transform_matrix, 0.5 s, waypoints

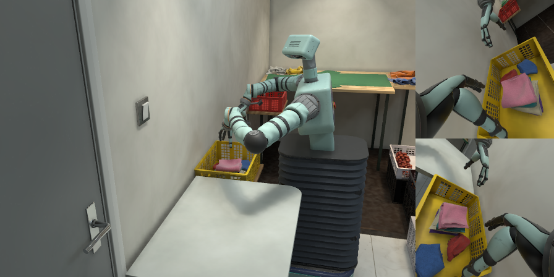R 435 -113 266, 3 3 -100, 64 76 4, 81, tips 13 -10 103, 18 89 104, 4 89 105. L 439 154 264, 3 -4 -100, -63 78 -5, 81, tips 12 11 103, 18 -89 104, 3 -89 106. Base. Camera -12 1937 997, 27 -89 -36, -96 -28 -3
right matrix: -0.764 0.645 0.029 0.435 0.645 0.763 0.027 -0.113 -0.004 0.039 -0.999 0.266; gripper: 0.081; thumb: 0.013 -0.010 0.103; index: 0.018 0.089 0.104; middle: 0.004 0.089 0.105
left matrix: -0.780 -0.625 0.026 0.439 -0.626 0.779 -0.038 0.154 0.003 -0.046 -0.999 0.264; gripper: 0.081; thumb: 0.012 0.011 0.103; index: 0.018 -0.089 0.104; middle: 0.003 -0.089 0.106
base: 0.000 0.000 0.000

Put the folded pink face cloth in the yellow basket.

right matrix: -0.645 0.763 0.031 0.433 0.764 0.645 0.022 -0.114 -0.004 0.038 -0.999 0.268; thumb: 0.013 -0.011 0.103; middle: 0.004 0.090 0.105
left matrix: -0.649 -0.760 0.027 0.431 -0.761 0.648 -0.032 0.189 0.007 -0.041 -0.999 0.270; thumb: 0.012 0.010 0.104
